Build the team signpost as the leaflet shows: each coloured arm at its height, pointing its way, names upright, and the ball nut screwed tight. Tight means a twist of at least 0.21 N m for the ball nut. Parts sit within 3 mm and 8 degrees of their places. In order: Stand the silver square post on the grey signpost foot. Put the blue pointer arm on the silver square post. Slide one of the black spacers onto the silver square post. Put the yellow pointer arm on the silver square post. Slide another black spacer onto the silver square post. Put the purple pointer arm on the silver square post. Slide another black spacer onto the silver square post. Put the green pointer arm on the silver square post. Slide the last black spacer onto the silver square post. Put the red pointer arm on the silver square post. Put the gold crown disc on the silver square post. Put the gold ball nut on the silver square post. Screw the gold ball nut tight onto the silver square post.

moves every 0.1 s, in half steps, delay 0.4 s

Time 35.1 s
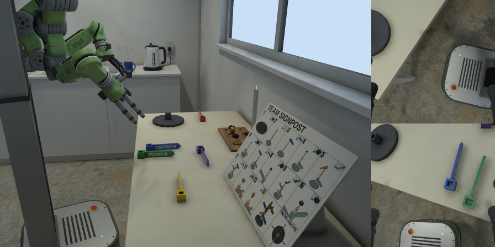C520 R449584522543574552545533417126t518426647i518574647m482574647r482426647e374551548 L408573616534586461421503438126t518574647i518426647m482426647r482574647e327551605

hold
B501500504
B505500513
B509500527
B513501540
B517501551
B521501561
B523502569
B525502573
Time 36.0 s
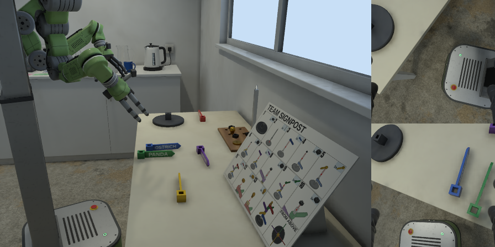C520 R453584528540573555549533420126t518426647i518574647m482574647r482426647e377551549 L407573620536586463425503434126t518574647i518426647m482426647r482574647e327551605

L499500502 B526502575
B525502576
B524502573
B523502567
B520501560
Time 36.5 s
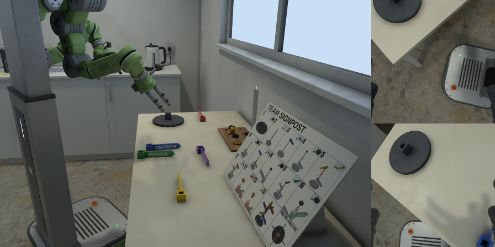C520 R469584561525574563567533434126t518426647i518574647m482574647r482426647e388551562 L402573639544586473443503418126t518574647i518426647m482426647r482574647e328551605

B516501550
B513501538
B509501525
R498498496 B504500512
hold
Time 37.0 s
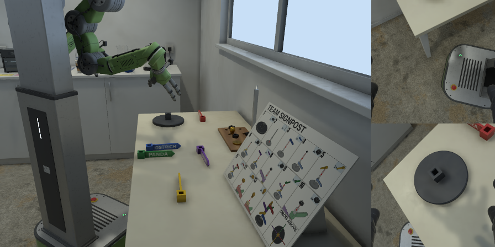C520 R476584598509574567582533453126t518426647i518574647m482574647r482426647e398551579 L392573657549586484465502406126t518574647i518426647m482426647r482574647e328551604

hold
hold
hold
hold
R511502493501506494500t500502500i500499500m500499500r500501500
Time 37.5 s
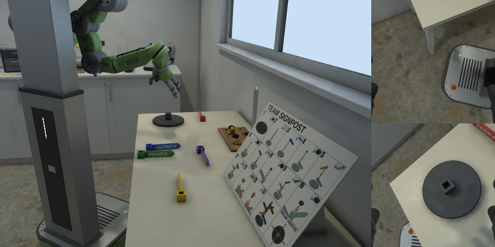C520 R476584607505574567584533458126t518426647i518574647m482574647r482426647e400551585 L388573660550586487471503404126t518574647i518426647m482426647r482574647e328551604

R527506479501514487500t500507500i500493500m500493500r500507500
R548512459504524477500t500512500i500488500m500488500r500512500
R569516443507532469500t500511500i500489500m500489500r500511500
R584522434509538466500t500508499i500490499m500490499r500510499
R594528428510538464500t500505500i500489500m500489500r500511500
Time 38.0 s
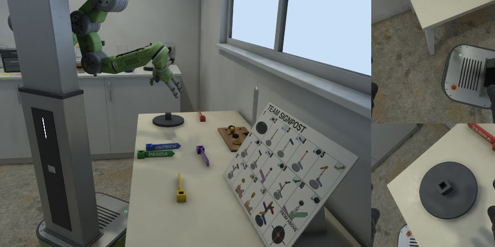C520 R478585605509573568584531455126t518428647i518573647m482573647r482427647e400552585 L388573660550586487471503404126t518574647i518426647m482426647r482574647e328551604

R597532427512536465500t500505500i500489500m500489500r500511500
R597534427511534467500t500506500i500488500m500488500r500512500
R595536426510534471500t500507500i500489500m500489500r500511500
R595538426509534473500t500508500i500488500m500488500r500512500
R595538426508532475500t500508500i500488500m500488500r500512500
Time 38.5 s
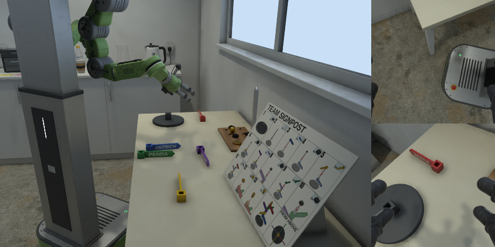C520 R499590589548559565574513433095t518442647i518554647m482554647r482446647e404558590 L388573660550586488471503404126t518574647i518426647m482426647r482574647e328551604

R594536424507532476500t500509500i500488500m500488500r500512500
R592530420506532478500t500509500i500488500m500488500r500512500
R590526419505532480500t500510500i500490500m500490500r500510500
R589520418505534480500t500512500i500494500m500494500r500506500
R586512418504536481500t500512500i500496500m500496500r500504500
